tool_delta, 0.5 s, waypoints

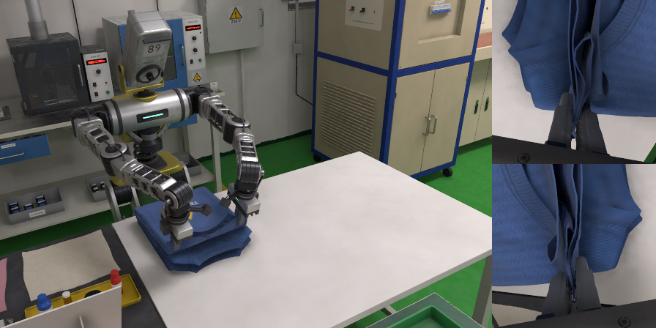R -234 783 1103, -18 95 27, 51 32 -80, 7. L -48 781 1223, -18 95 27, -52 -32 79, 7. Base. Camera 854, -1 43 90, 100 3 0

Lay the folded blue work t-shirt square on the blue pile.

R500501500499500500498 L499500501502500500498 B500500500
